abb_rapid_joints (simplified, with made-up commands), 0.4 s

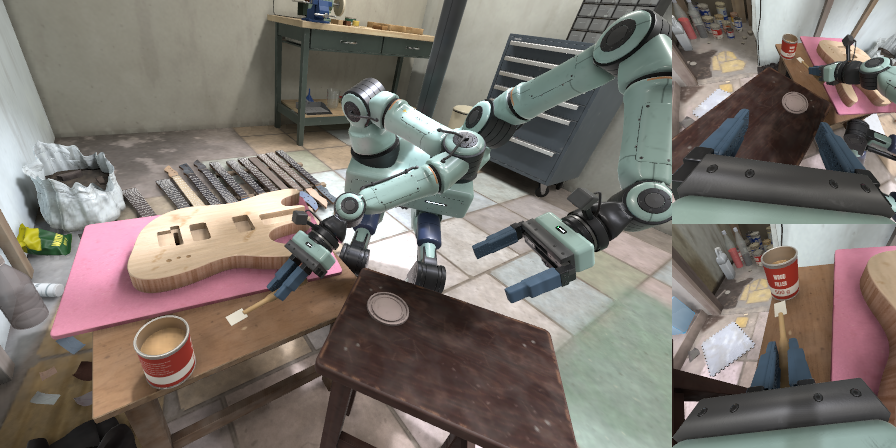R joints -60 105 -87 117 158 28 115, 444 -228 71, 69 -44 -57, -54 -84 0, 16. L joints 13 22 1 100 54 51 52, 431 143 232, 28 -77 -57, -94 -34 0, 94. Torso joints 20. Camera 878 -61 546, -83 -13 -55, -23 97 11
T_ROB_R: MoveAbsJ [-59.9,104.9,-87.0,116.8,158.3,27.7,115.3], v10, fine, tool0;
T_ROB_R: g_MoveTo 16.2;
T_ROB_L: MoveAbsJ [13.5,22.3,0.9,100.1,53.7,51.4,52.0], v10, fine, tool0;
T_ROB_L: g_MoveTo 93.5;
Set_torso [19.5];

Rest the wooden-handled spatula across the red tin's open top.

T_ROB_R: MoveAbsJ [-53.0,95.8,-95.0,114.1,150.1,37.2,109.4], v200, fine, tool0;
T_ROB_R: g_MoveTo 0.0;
T_ROB_L: MoveAbsJ [13.5,22.3,0.9,100.0,53.7,51.4,52.0], v10, fine, tool0;
T_ROB_L: g_MoveTo 94.0;
